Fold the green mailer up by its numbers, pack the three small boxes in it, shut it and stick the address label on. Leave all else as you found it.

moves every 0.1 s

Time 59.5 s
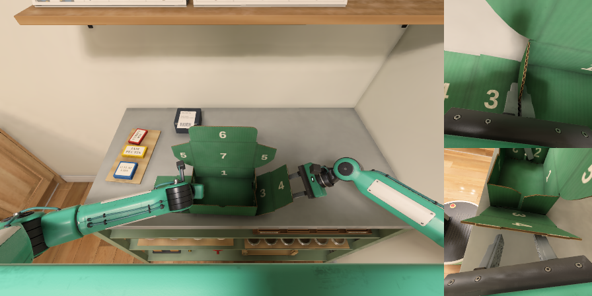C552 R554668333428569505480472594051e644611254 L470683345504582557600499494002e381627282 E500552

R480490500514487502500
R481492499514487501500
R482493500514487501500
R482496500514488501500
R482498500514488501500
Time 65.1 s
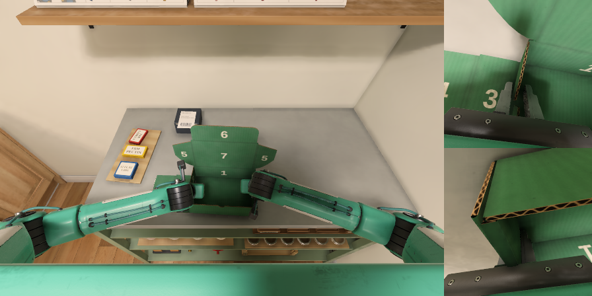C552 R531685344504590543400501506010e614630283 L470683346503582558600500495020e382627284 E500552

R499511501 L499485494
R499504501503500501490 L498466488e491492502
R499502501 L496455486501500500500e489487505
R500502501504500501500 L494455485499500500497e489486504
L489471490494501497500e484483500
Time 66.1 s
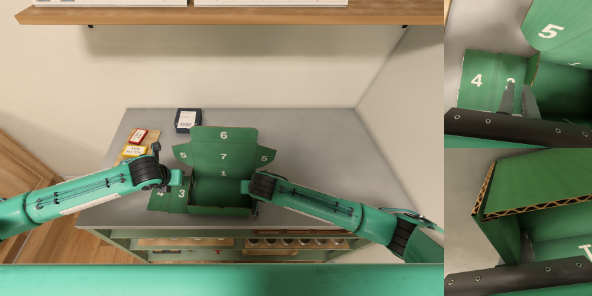C552 R531685343503590543400500506009e614629282 L458663339517592535598485491014e365610280 E500552

L478499500485503492500
L478499501485503492496
L479499501485504492500
L479500501485503492500
L476503501488503490500
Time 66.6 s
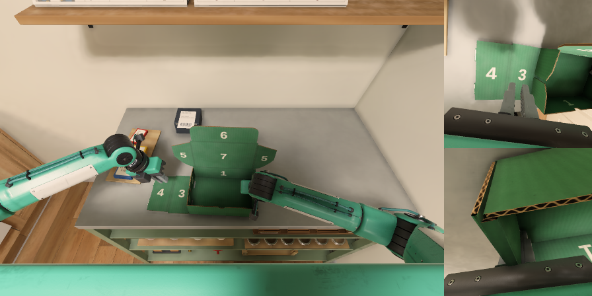C552 R531685343503590543400500506009e614629282 L445663340533594506594467492010e357601277 E500552

L472507501491502488497
L468512500494501486500
L465517501497501485495
L464520502498501484500
L467521501499500484500
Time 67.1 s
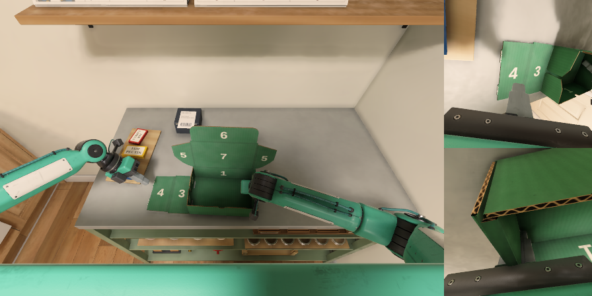C552 R531685343503590543400501506009e615629282 L427670341558582495581442494000e351598267 E500552

R501502500503501504500 L478529501500500486500
R502502500504501509500 L492536500500500489500e511521501
R502502500504501511500 L505527498499500494500
R503502500504501511500e514496489 L512510498
R502502500504500507500 L518501498
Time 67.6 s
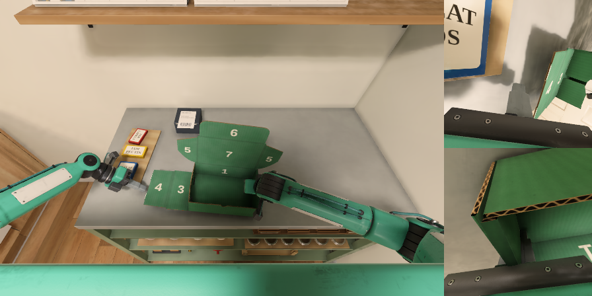C552 R532684343491589544401487506009e620627278 L423683341571571495570429496000e354606265 E500552

L523499498
L525498498
L524496498
R501503500503500498500 L518487498
R501503500503501495500 L511478498501500500510
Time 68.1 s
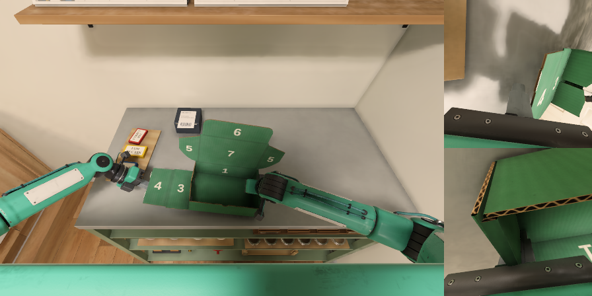C552 R531684343490589544401486506009e620627278 L434681341570571495571430496000e356607267 E500552

R501503500503501494500 L513475498501500500509
R500503500503500493500 L520476497500500500517
R500503500502500493500 L526479497500500498500
R500503500502500493500 L528482498500500497514
L529486497499500496500e506504509
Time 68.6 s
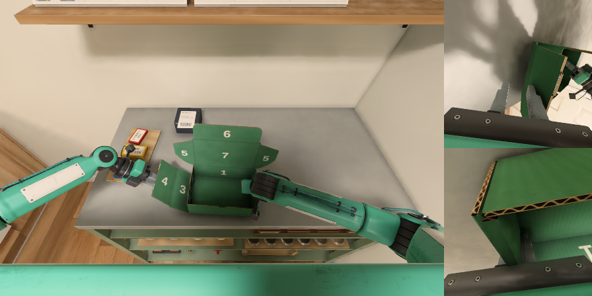C552 R531684343502590543400499506009e615629282 L445669340572569495569428495033e356606269 E500552

R501502500 L530488497499500496515
L532492497500500496500
L533497497500500497504
L533501497
R501502500503501500500 L532503497500501501500
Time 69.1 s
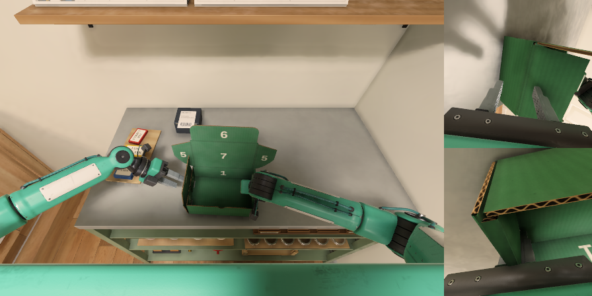C552 R531684343503590543400500506009e615629282 L462666339576565495565424496052e361610274 E500552

L527504497501501506500
L522504497501500510500
L516505496501500513500
L511506497501500517500
L506507499502500518500
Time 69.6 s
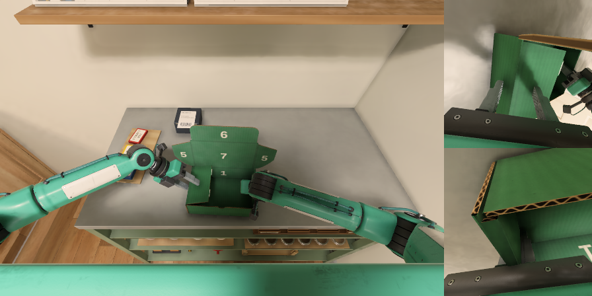C552 R531684343503590543400501506009e615629282 L472669338561579496579439495052e367612283 E500552

L504508501503500518500
L502509503506500518500
L500509506508499517500e513498517
L499509507509498516500
L499510507510498515500
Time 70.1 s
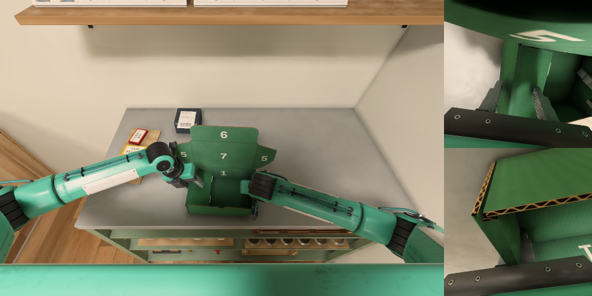C552 R531685343503590543400501507009e614629282 L473674340534594507594467491052e374612292 E500552

L499511509512498514500
L499511510513497513500
L499511510514497512500
L499511511515497511495
L499511512515496509500
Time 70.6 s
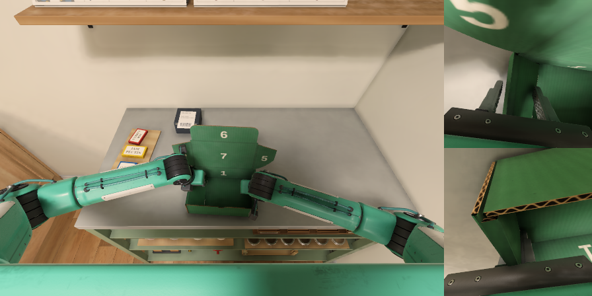C552 R531685343503590543400501507009e614629282 L473679346511594531599492490051e381616295 E500552

L498512512515496507475
L495508503510498505500
L495503492504500501497
L495502492
hold
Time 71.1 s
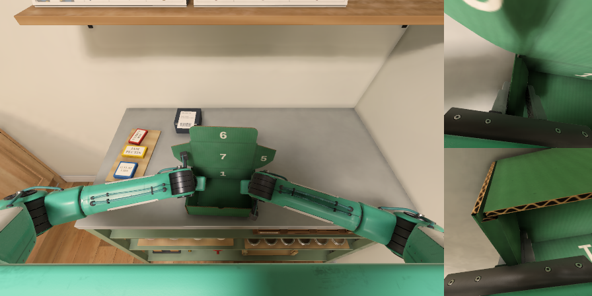C552 R531685342503590543400500505009e614629282 L471682347504589546600499493027e383619293 E500552

L498502496
L498502497
L498502497499501501490
L497502497499501501490e499497503
L496503497499501502490
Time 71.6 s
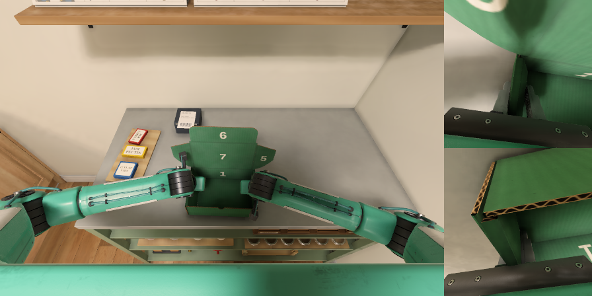C552 R531685342502590543400500505009e614629282 L471682347505589546600498494025e382619293 E500552

L496503498499501503490
L497503498499501503490
L497503498499501503490
L498503498499501503490
L498503498499501503490
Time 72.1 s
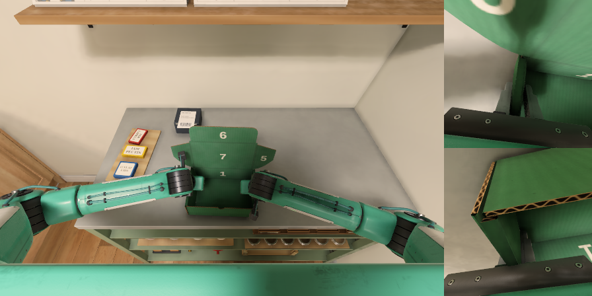C552 R531685342502590543400500505009e614629282 L470682347505589545600498494019e381618293 E500552

L499503498500501503490
L499503498500501503491
L499503498500501502491
L500503498499501502492
L502503497499501501494
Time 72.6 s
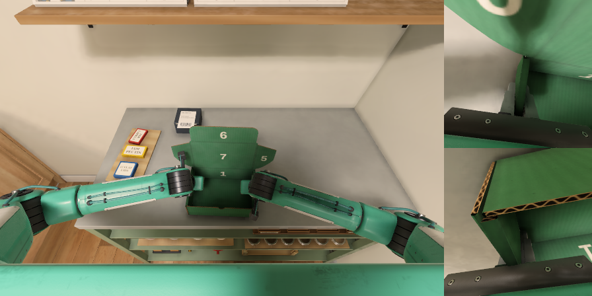C552 R531685342503590543400500505009e614629282 L469682347503589546600500494010e382618293 E500552

L502503497499502500495
L502503497499502500495
hold
hold
L503503497
L503503497499502499509
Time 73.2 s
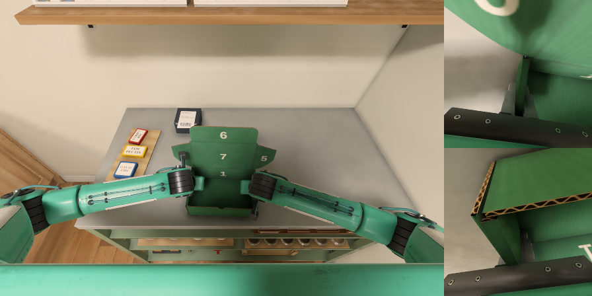C552 R531685342503590543400500505009e614629282 L469682347502589546600501494009e382618294 E500552

hold
hold
L503508497499501499500
L503515497
L503520497
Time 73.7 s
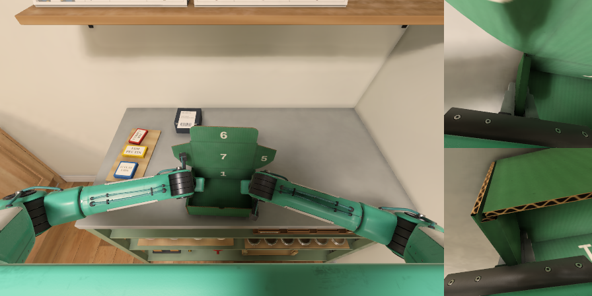C552 R531685343503590543400500506009e614629282 L469684347501589546600501495010e382619293 E500552

L502523498
L502524498
hold
hold
L502513500
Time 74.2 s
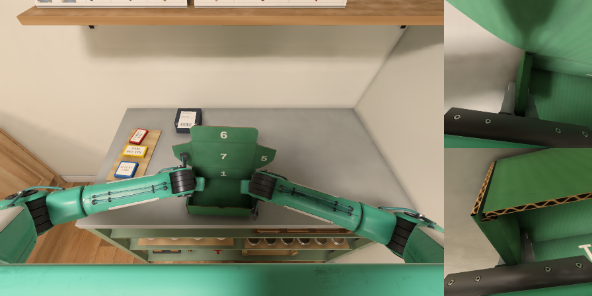C552 R531685343503590543400500506009e614629284 L469685348501590543600501494010e383620295 E500552

R500501503504500500523 L502505500503502499522e498501498
L502503500e498500498
Le499501497
R501503501
R501501500 L500502498
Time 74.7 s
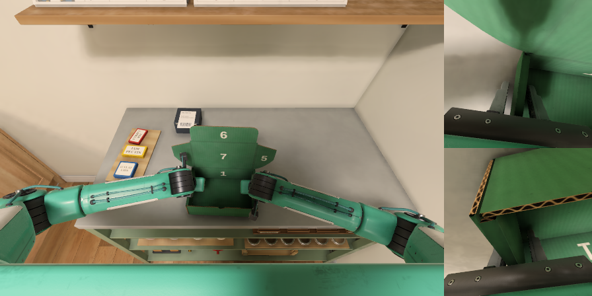C552 R531684343503589545400500506032e614629282 L470684347503590544600500493032e382619294 E500552

R500487494 L500489494
R499471488 L499472488
R498461485e505492504 L499460485
R498461484e504492507 L499459485
R498462484e502494507 L499460486
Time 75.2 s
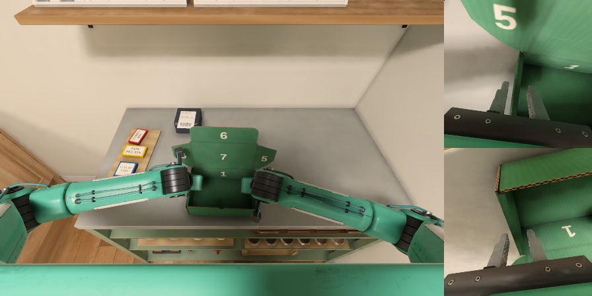C552 R530667336503589546400500506032e617626283 L469667340503589545600500493032e379615293 E500552

R500465486499501501503e501495506 L496464488499500500522
R505477491496505505500 L479475492497500500500
R510492494492509510500 L461488494494500501540e468475486
R512498494491511512500 L453493495492501501523e463470481
R513498494491511512500 L452493496492501501520e465471478
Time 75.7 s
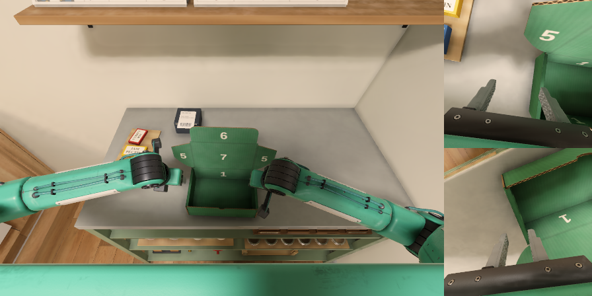C552 R534659332495593536403487520035e621624280 L452657337503593536600500492086e366604288 E500552

R514499495490511512500 L455496499493501501500e470474478
R514498496490511512504 L456499504493500501508e475474481
R514498495491511512500 L458503509492500501500e482479485
R514498495491511512500 L460506513492501501500
R513498495491510512500 L462509518492501501500
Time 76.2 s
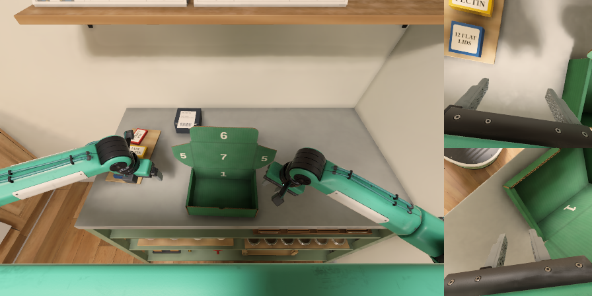C552 R542658330478595521415471544039e631621271 L429658341502597522600500491100e353591278 E500552

R513498495491511512504 L463512522493501501500
R514499495491511511500 L464514524493500501500
R514498495491511512500 L464515525492500501500
R514498495491511512500 L465515526493501501500
R514498495491510512503 L465515525493501501500
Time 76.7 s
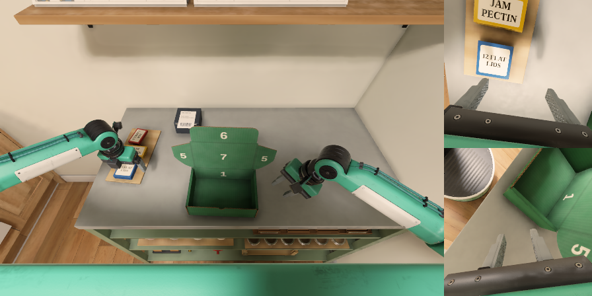C552 R549657327460591511434464566046e639616260 L408667356501600508599500489100e353590279 E500552

R513498495490511512500 L464514525493501501500
R513498495491511512500 L468513523494500501500
R514498495491511512500 L480508514496500501500
R514498495491511512504
R514498494491511512500
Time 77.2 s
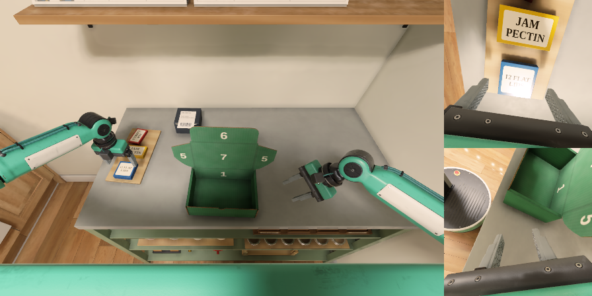C552 R556656325442581506459465584050e646610250 L397671364500600499599500489100e356591284 E500552

R513498494492510511500 L500499498
R508498497495506507500
hold
hold
R499500499
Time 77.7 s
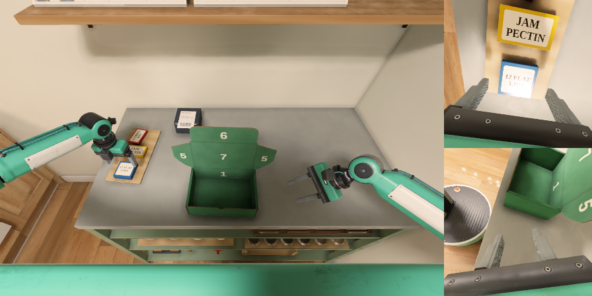C552 R559656324436577505468467589050e648607245 L397671364500600500599500489100e356591284 E500552

R500500498500500500500
hold
hold
L501499499
hold
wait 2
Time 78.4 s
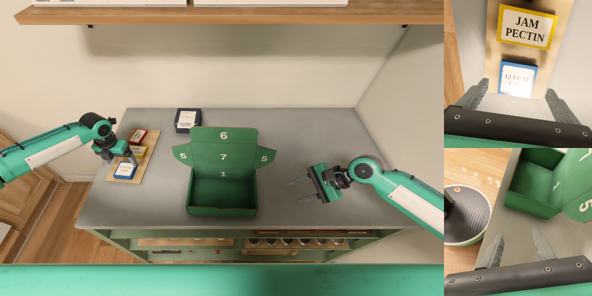C552 R559656324436577505468467589050e648607245 L397671364500600500599500489100e356591284 E500552

R500499499 L499511498e503502503
L498524498e505507503
L497528499e507511504
L498526499
L498517499
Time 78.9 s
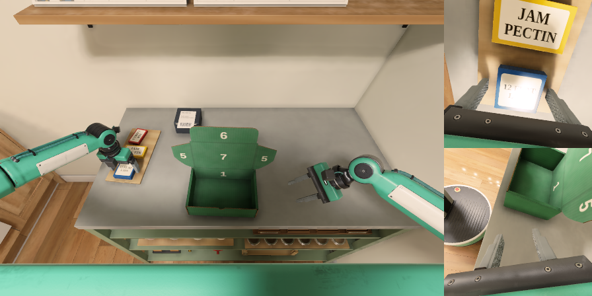C552 R559656324436577505468467589050e648607245 L396684363500600499599500489100e358595285 E500552

L499507498
L500502499
L501500499500499500500
hold
L500499499500500500472
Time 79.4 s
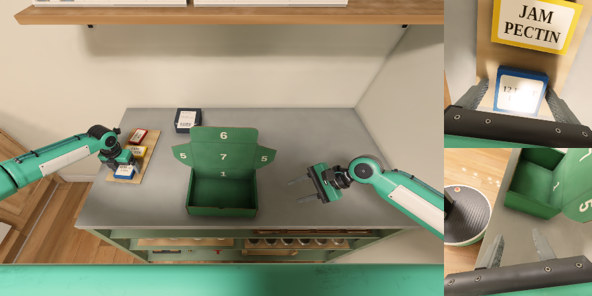C552 R559656324436577505468467589050e648607245 L396685363500600500599500490100e359596286 E500552

hold
hold
hold
L500496499
L500481499500500500497
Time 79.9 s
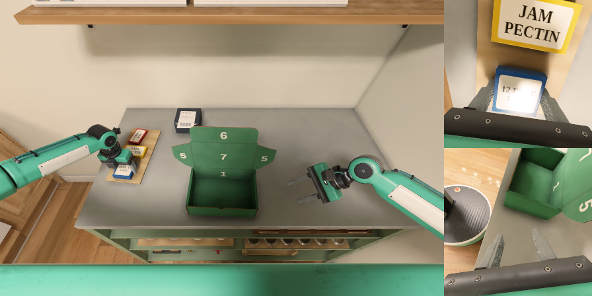C552 R559656324436577505468467589050e648607245 L396684363500600499599500489074e359596285 E500552

L502465497500500500497
L513463490500500500497
L524471481
L533478474500499500500
L538482471
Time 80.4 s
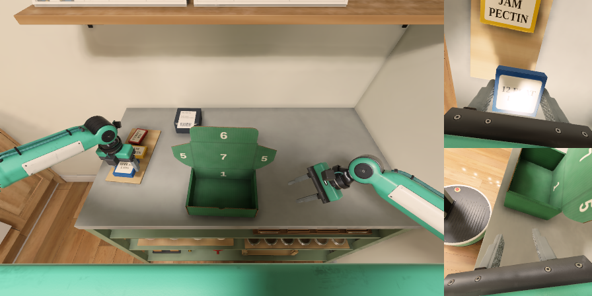C552 R559656324436577505468467589050e648607245 L408668355499600500600501490074e355591282 E500552

L541484469e500498502
L542484469
L542484470500499500500
L542485472
L543488476
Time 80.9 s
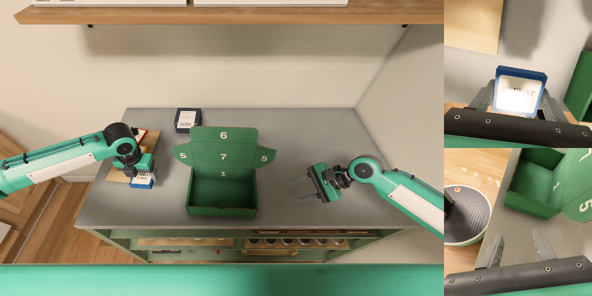C552 R559656324436577505468467589050e648607245 L431659339499600500600501491074e356592285 E500552

L545491481
L548494486500499499500
L550497491e530515528
L551500495499499500500
L553501499
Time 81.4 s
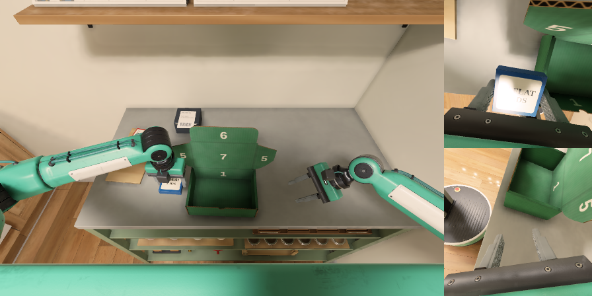C552 R559656324436577505468467589050e648607245 L459658334499600500600501493074e371600298 E500552

L553502499
L552502499
L552502499500499499500
L552501499e547510521
L553501499e549508520
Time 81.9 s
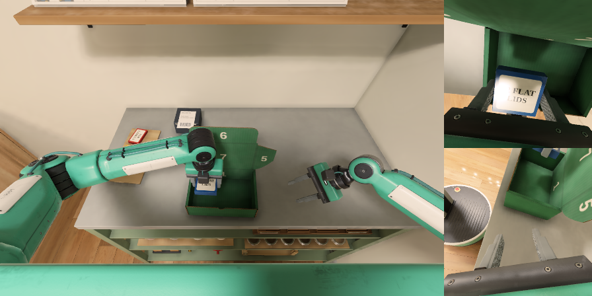C552 R559656324436577505468467589050e648607245 L488660334500600499600500494074e396609311 E500552

L549501499501499500500e547507516
L529501499
L509499499
hold
hold
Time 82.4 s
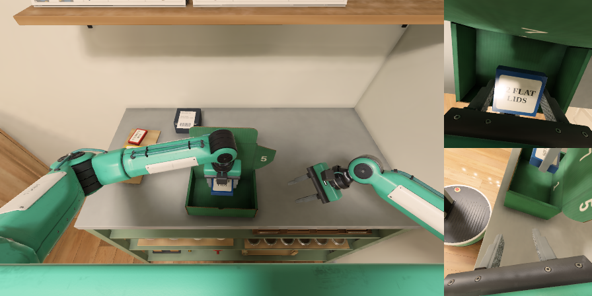C552 R559656324436577505468467589050e648607245 L499661334499600500600501495074e409611316 E500552

hold
hold
hold
L499499500
hold
